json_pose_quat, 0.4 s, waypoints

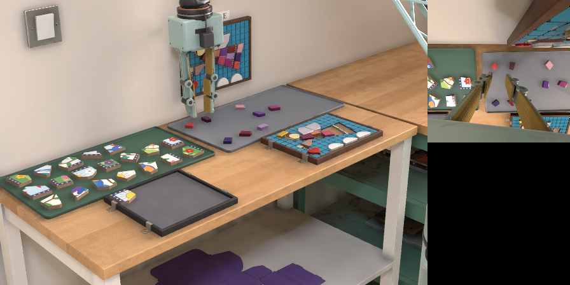R 789 135 70, -2 -1 -100, -11 -99 1, 41. Camera -598 1237 723, 71 -58 -39, -64 -76 -2
{"arm": {"position": [0.789, 0.135, 0.070], "rotation": [0.006, 0.998, -0.056, -0.011], "gripper": 0.041}}

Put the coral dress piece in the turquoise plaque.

{"arm": {"position": [0.818, 0.151, 0.050], "rotation": [-0.002, 0.998, -0.069, 0.000]}}
